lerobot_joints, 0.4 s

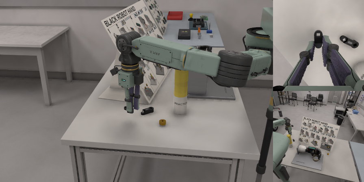R joints -70 102 85 101 77 92 -7, 705 162 72, 0 0 -100, -42 -91 0, 17. Torso joints 620. Base. Camera 512 1155 609, 15 -89 -43, -99 -16 -2
{"j1.pos": -70.1, "j2.pos": 101.9, "j3.pos": 85.2, "j4.pos": 100.5, "j5.pos": 77.5, "j6.pos": 92.3, "j7.pos": -6.6, "grip.pos": 14, "t1.pos": 619.8, "forward.pos": 0.0, "left.pos": 0.0, "turn_left.pos": 0.0}

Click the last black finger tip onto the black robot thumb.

{"j1.pos": -70.9, "j2.pos": 99.1, "j3.pos": 83.1, "j4.pos": 106.6, "j5.pos": 79.1, "j6.pos": 93.8, "j7.pos": 30.0, "grip.pos": 0, "t1.pos": 619.8, "forward.pos": -0.1, "left.pos": -0.1, "turn_left.pos": 0.0}
